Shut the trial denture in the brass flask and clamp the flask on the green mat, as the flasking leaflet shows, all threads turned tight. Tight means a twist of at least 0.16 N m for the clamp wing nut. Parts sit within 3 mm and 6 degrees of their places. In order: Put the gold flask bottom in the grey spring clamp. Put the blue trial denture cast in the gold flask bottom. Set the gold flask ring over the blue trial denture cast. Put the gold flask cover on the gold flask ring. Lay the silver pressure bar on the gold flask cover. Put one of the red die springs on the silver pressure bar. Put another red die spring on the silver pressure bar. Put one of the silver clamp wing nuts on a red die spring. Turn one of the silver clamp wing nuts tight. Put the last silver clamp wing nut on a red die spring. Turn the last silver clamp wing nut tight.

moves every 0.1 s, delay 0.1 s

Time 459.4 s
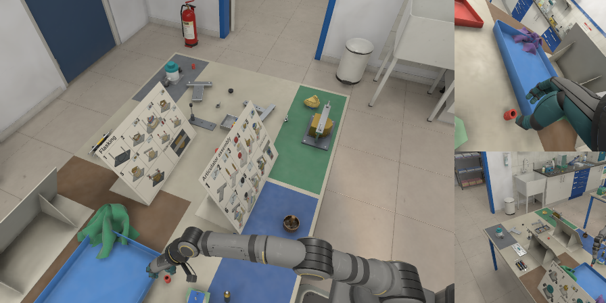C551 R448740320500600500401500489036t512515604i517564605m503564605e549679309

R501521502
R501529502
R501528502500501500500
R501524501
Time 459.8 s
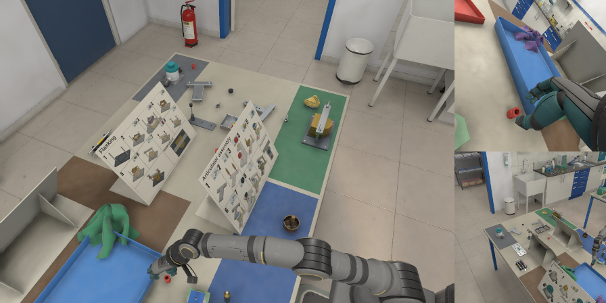C551 R448746320500600500401500489036t512515604i517564605m503564605e548681310

R501518500
R500517501
R500514501m500504500
hold
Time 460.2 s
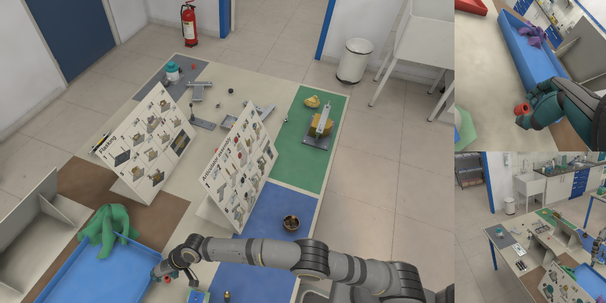C551 R449752320499600500401499489034t512515604i517564605m504561605e548683310

hold
Rm499504501
hold
hold
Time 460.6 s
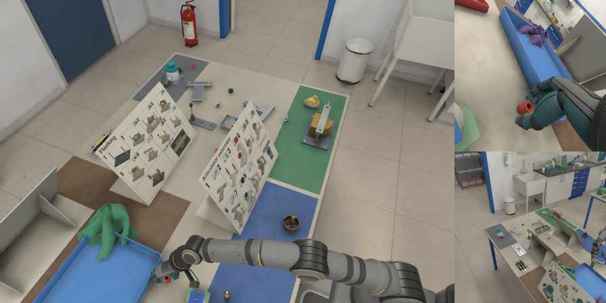C551 R449754320499600500401499489036t512515604i517564605m504564605e548683310

hold
Rt500505500i500495500m500495500
hold
R500501501m500494499
Rt500504500i500496500m500494499
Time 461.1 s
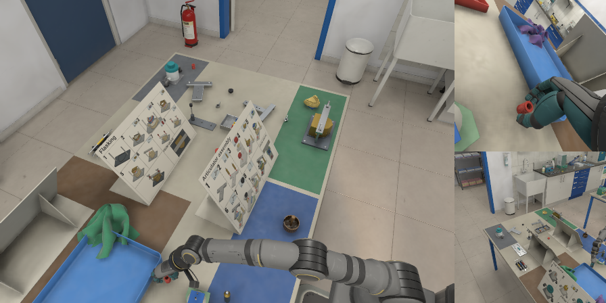C551 R448754320499600500401499490027t512520604i517559605m504559605e548683310

Ri500496500m500495500
Rt500503500i500496500m500496500
Rt500504500i500496500m500496500
Rt500504500i500496500m500495500
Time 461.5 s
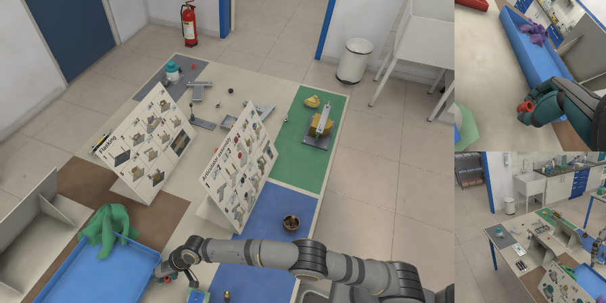C551 R448754320500600500401500490018t513523604i517555605m504554605e547683310

Rt500504500i500495500m500495500
Rt500499500i500495500m500497500
Rt500503499i500499499m500500499
Rt501508498i500498499m500499499
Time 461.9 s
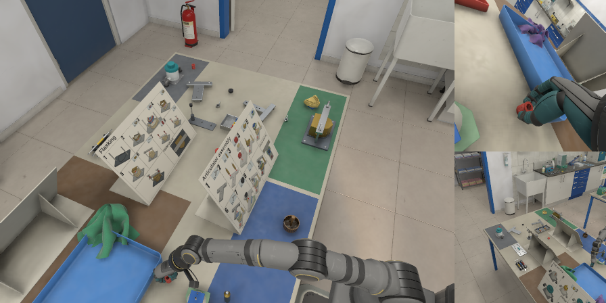C551 R448754320500600500401500490015t512523605i518551605m504551605e547683310

Rt501513497i500496498m500498499
Rt501511497i500494498m500497499
R500495501i500493498m500495498
R500487501t500508498i499494498
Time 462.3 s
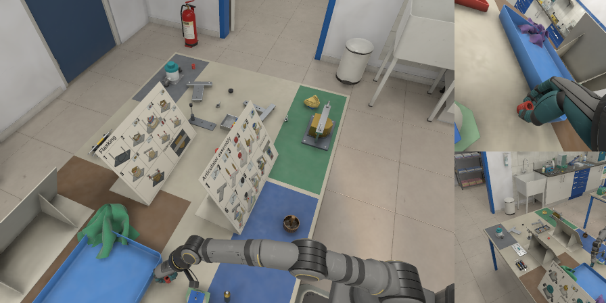C551 R448754320500600500401500490012t513527604i518552605m503551605e547683310

R500474501t500506499i499495499m500496499
R500460500500501500500m500497499
R503448499500502500500t500507498
R507441496500504500500
